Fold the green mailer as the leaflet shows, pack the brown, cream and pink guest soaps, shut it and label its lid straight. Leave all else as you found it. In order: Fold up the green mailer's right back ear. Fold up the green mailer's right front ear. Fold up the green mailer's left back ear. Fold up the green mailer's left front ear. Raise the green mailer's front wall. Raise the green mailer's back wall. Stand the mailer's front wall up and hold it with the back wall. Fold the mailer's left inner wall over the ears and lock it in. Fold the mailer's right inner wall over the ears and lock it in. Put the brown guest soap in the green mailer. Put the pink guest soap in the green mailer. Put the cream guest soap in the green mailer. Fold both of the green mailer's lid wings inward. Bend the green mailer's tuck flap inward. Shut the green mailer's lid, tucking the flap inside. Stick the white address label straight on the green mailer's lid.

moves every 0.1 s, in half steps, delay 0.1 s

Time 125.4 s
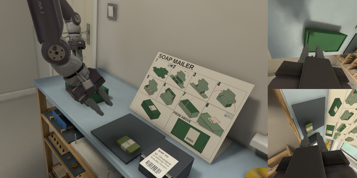C525 R487577377556580521558444559030e438464359 L436583493518597481566474429025e389482468

R543514405517526457500e555574448 L502500502e500500502
R537516409513512458500
R533516413509500460500e549588409 Le502500502
R532516419511490464500e535584393 Le502498502
R532516423513482468500e511582384 Le502498502
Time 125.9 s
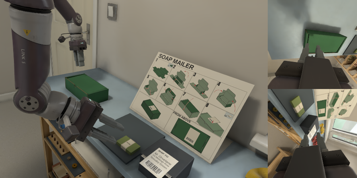C525 R499581354584551520541417538030e450483341 L438584494518597481566474429025e390483468

R532514429517472471500
R530514435521464477500
R530516447528458483500
R533516459536454487500
R531516477542456489500
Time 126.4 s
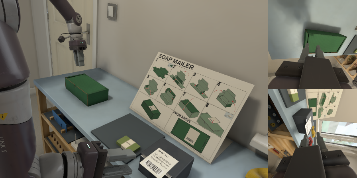C525 R509585336583523551511404526030e451504313 L438584494518597482566475429025e390482468

R524512495542464491500
R512506504526480493500
R502500504510492498500
hold
hold
